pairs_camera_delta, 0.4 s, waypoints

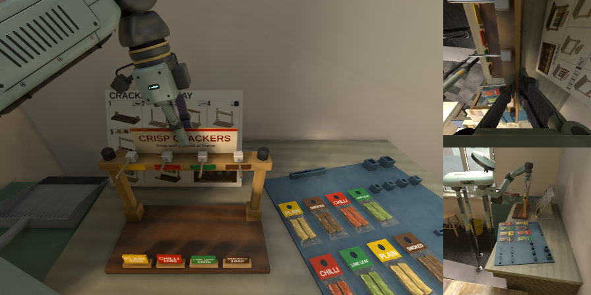R -80 -23 394, 20 79 58, 0 -59 81, 4. Base. Head -20 36. Camera 493, 0 -81 -59

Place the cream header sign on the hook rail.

position x=+0 y=+3 z=+2 rotation rx=-0.5 ry=+0.0 rz=+0.1 grip=-4 | base forward=+0 left=+0 turn_left=+0.0 | head pan=-0.1 tilt=+0.0
